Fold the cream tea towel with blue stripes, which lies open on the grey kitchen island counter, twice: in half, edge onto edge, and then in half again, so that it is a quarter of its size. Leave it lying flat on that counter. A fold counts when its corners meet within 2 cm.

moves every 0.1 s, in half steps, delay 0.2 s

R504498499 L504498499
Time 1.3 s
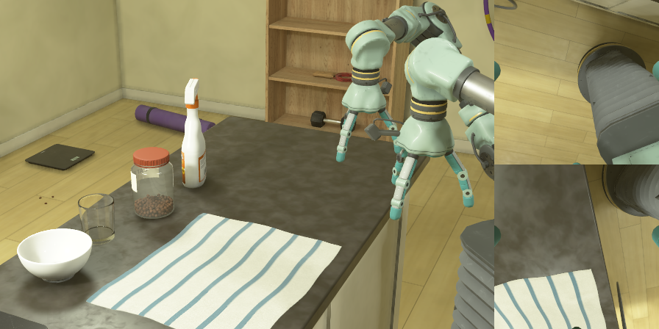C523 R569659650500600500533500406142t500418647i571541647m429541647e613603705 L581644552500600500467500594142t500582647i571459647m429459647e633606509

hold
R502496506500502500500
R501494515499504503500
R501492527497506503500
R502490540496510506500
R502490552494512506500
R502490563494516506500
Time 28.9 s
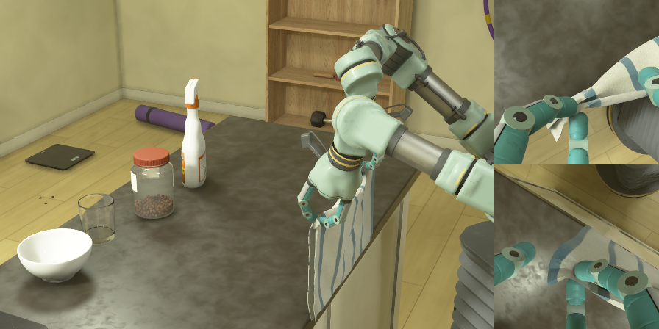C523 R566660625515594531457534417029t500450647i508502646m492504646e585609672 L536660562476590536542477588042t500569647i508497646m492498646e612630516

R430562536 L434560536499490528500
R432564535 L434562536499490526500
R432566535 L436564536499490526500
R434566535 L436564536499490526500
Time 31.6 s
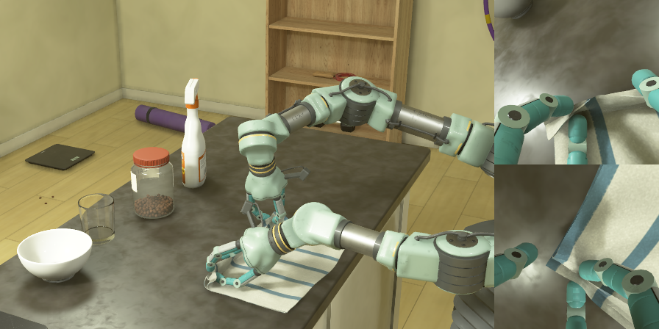C523 R519703649515594531457534417041t500455647i518510647m482510647e568639671 L489701586420556523528500596048t500555648i519490647m484491646e598668538

R489488504i499499501m501499501 L492498501i498502501m481493500
R487482505500498500500i495497501m505497501 L490492502502498499500m482495501
R488464502500492500500 L491474503505494496500i496502501m483496501
R489446500500484500500 L497456503509490495500m486498502
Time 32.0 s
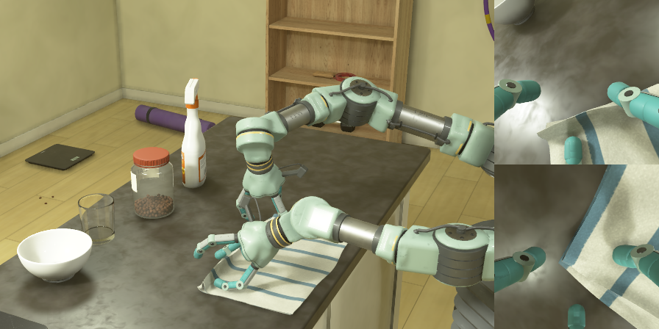C523 R517701650515594531457534417069t500460647i538522646m462522646e568639669 L488699587420556523528500596067t500541647i538478646m467477644e598667541

R486426490501468502500 L514432510519478487500
R484416478503452501500i500499500 L535418515524468479500m499501501
R483424464505436502500 L559422521532458471500m509504501
R482442451505426502500 L578440523536452466500m512504501
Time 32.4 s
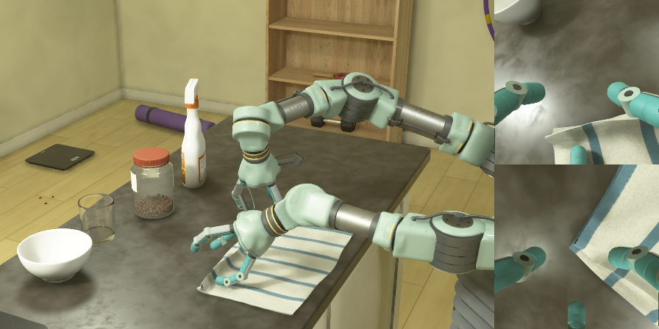C523 R514693650512594532466534412065t500460647i535521647m465520646e569635667 L487692588422559520520493598074t500540647i535479647m452475646e598663546

R480460444505422502500 L589458523540448464500e507454489
R478470440505420502500 L595468523540448462500m506502500
R478472438505420502500 L595472523540446462500
R480472439505420502500 L597474522540446462500
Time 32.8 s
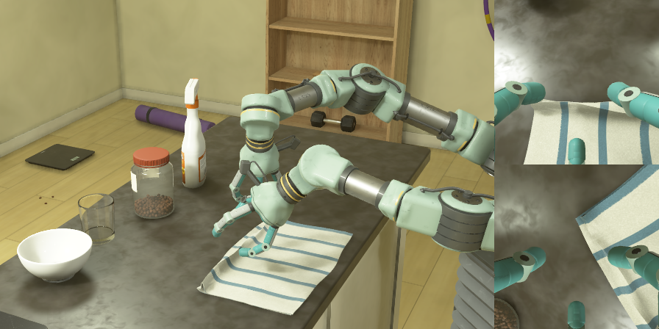C523 R510684642497593536503536407065t500460647i536520647m465520646e571629661 L499683592429569514492472596067t500540647i535479647m463479647e599652545

R482472438504420501500 L598474524541446462500
R482472438504420501500 L597474522541448462500
R480474439504420501500 L595474521540448462500
R481474441503424503500 L590476520538450463500
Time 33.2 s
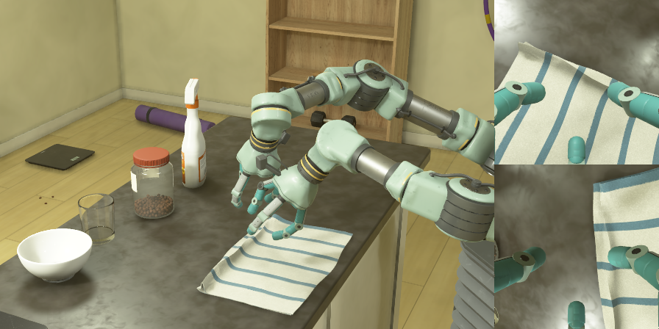C523 R506680633480592534543539418065t500460647i536520647m465520646e572626659 L514680596441580511457458580065t500540647i535479647m465480647e600646543

R482476449503430503500 L581478519535454466500
R484480457503440503500 L572480517530460470500
R490484465503452501500 L558484513525470476500
R492486473503464501500 L546486509518476481500
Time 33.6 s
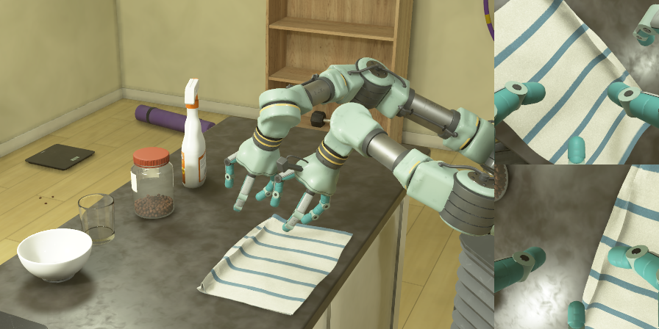C523 R502677623467591525572541444065t500460647i536520647m465520646e573624658 L528677599455588515430454555065t500540647i535479647m465480647e602641541

R498490482500476500500 L530492506
L518494502
R501496497
hold
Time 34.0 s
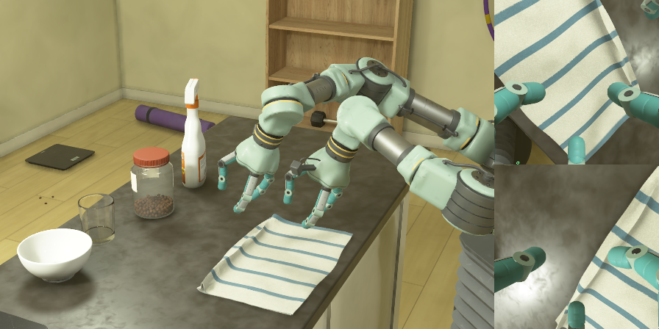C523 R500675619462591518581542460065t500460647i536520647m465520646e573624658 L535675601462591518419458540065t500540647i535479647m465480647e602640539

hold
hold
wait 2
L501498497
hold
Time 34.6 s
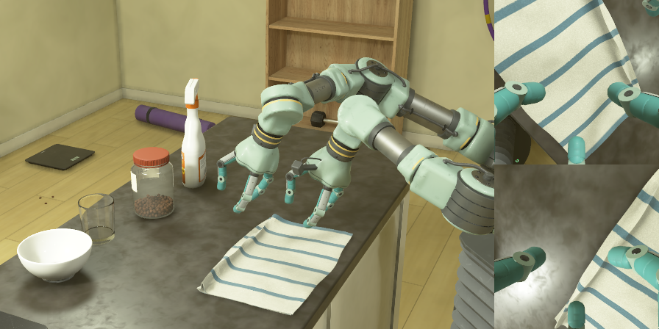C523 R500675619462591518582542461065t500460647i536520647m465520646e573624658 L535675601462591518419458540065t500540647i535479647m465480647e602640539

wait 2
Lt500510500i501500500m499500500
Lt500516500
Lt500516500
Lt500512500
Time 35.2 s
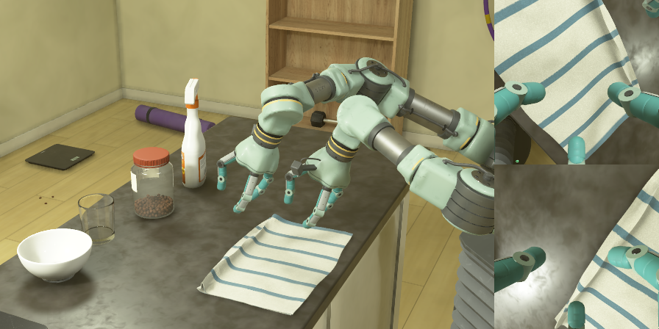C523 R500675619462591518582542461065t500460647i536520647m465520646e573624658 L535675601462591518419458540067t500542647i535479647m465480647e602640539

Lt500508500
Lt500506500
Lt500506500
Lt500505500
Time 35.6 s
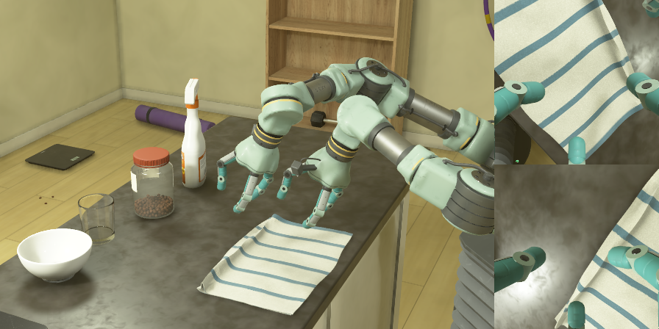C523 R500675619462591518582542460065t500460647i536520647m465520646e573624658 L535675601462591518419458540079t500560647i536480647m464480647e602640539

Lt500504500
Lt500504500
Lt500504500
Lt500504500
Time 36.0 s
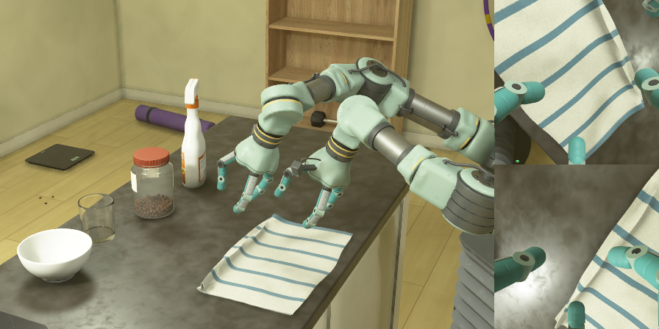C523 R500675619462591518582542460065t500460647i536520647m465520646e573624658 L535675601462591518419458540084t500567647i536480647m464480647e602640539

Lt500504500
Lt500504500
R503508497 L502508499t500504500
R501528496501500502500 L497528499t500504500
R497556492 L493558498502498499500t500504500
R493584492 L488586496t500505499e485570493
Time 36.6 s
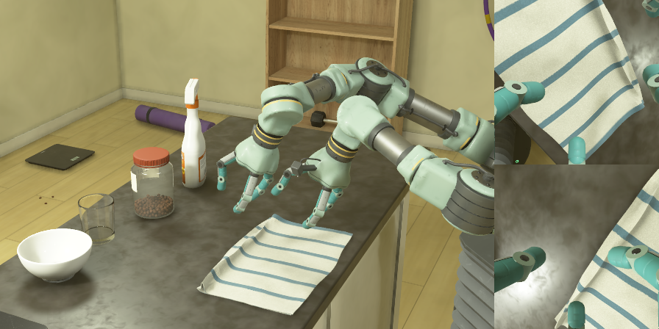C523 R500676619462591518582542460065t500460647i536520647m465520646e573624658 L535676601462591518419458540089t500574647i536480647m464480647e602640539

R492600490 L487602494t500505499
R495604491 L492604495t500504499
R497592492 L497592497
R503576497 L501576497
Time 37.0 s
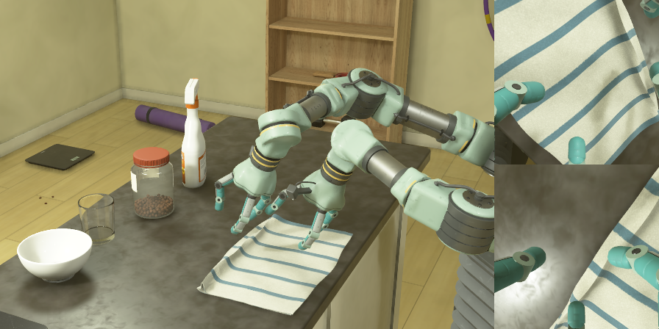C523 R498689617462591518582542461065t500460647i536520647m465520646e570630658 L533689601462591519418458539093t500580646i536480647m464480647e600649538

R504556499501500502500 L502556499
R504538501 L504538499
R502520499 L504520499
L504508499
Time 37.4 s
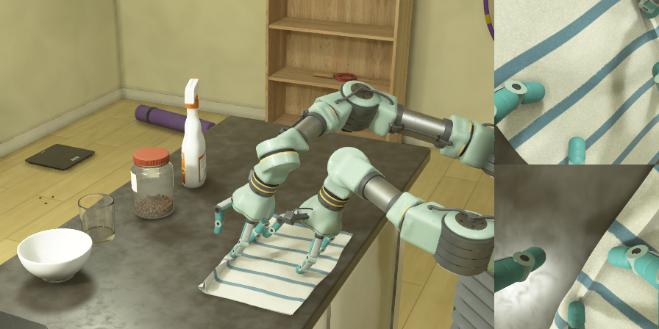C523 R498702617461590518581543461065t500460647i536520647m465520646e567638659 L532702601462591518418458539093t500581646i536480647m464480647e599659536

R502506499 Lm500499500
Ri500502501m500502501
Ri500503501 Lm500496500
Li500496501m500494501
Rt500504500i496500501m504500501 Lt500489501i496500500m504500500
